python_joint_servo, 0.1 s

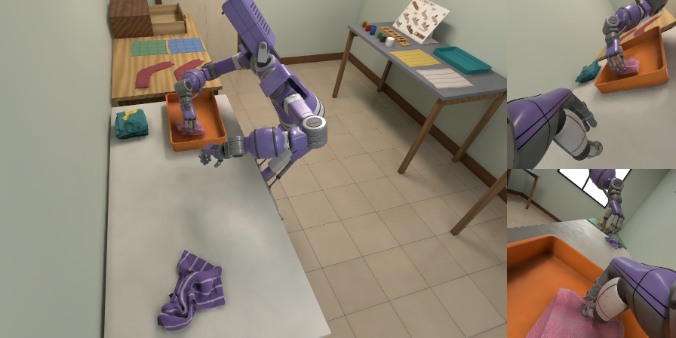R joints 84 37 -59 104 91 -61 -40, 466 1 48, 0 21 -98, 0 98 21, 0, tips 15 35 125, 21 50 125, 3 50 127, -12 47 121. L joints 78 99 -57 114 129 -42 -53, 428 334 121, 11 -14 -98, -63 75 -18, 25, tips 14 -27 125, 21 -67 125, 4 -67 125, -13 -68 122. Torso joints 343. Base. Camera 569 1266 1034, -23 -66 -71, -96 28 5
right.servo_j([1.462, 0.648, -1.029, 1.808, 1.586, -1.070, -0.692])
right.gripper.move(0.000)
right.move_thumb(0.015, 0.035, 0.125)
right.move_index(0.021, 0.050, 0.125)
right.move_middle(0.003, 0.050, 0.127)
right.move_ring(-0.012, 0.047, 0.121)
left.servo_j([1.365, 1.729, -0.998, 1.997, 2.244, -0.726, -0.929])
left.gripper.move(0.025)
left.move_thumb(0.014, -0.027, 0.125)
left.move_index(0.021, -0.067, 0.125)
left.move_middle(0.004, -0.067, 0.125)
left.move_ring(-0.013, -0.068, 0.122)
torso.move(0.343)
base.move(0.000, 0.000, 0.000)

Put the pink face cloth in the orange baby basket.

right.servo_j([1.466, 0.642, -1.034, 1.810, 1.579, -1.073, -0.679])
right.move_thumb(0.020, 0.070, 0.108)
right.move_index(0.019, 0.029, 0.116)
right.move_middle(0.005, 0.037, 0.120)
right.move_ring(-0.012, 0.048, 0.121)
left.gripper.move(0.026)
left.move_thumb(0.015, -0.027, 0.125)
left.move_middle(0.004, -0.067, 0.126)
